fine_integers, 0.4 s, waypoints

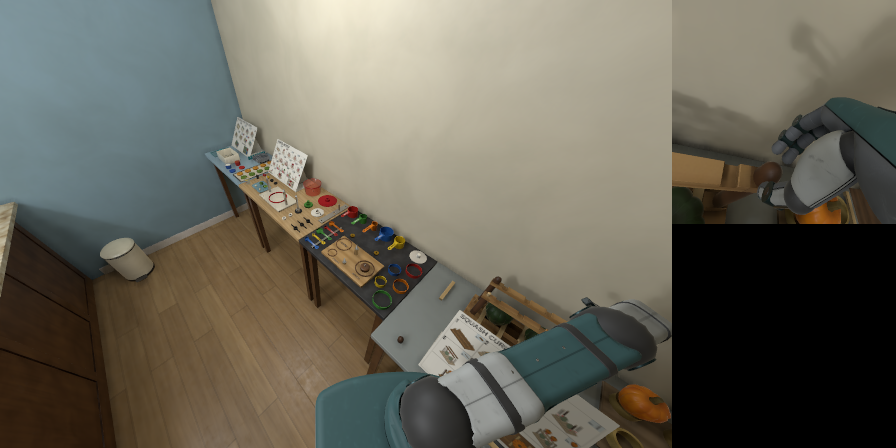R 260 -739 246, 4 1 -100, 19 -98 -1, 32, tips 15 23 124, 24 71 125, 6 70 125. Base. Camera 23 167 1033, 73 -6 -68, -8 -100 0
26002,-73899,24591,-31179,-3003,-575,3220,1522,2340,12425,2355,7077,12533,619,7044,12534,0,0,0

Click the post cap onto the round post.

26131,-74008,23185,-31183,-3021,-599,3294,1534,2282,12428,2352,7105,12532,615,7072,12532,10,-1,-1
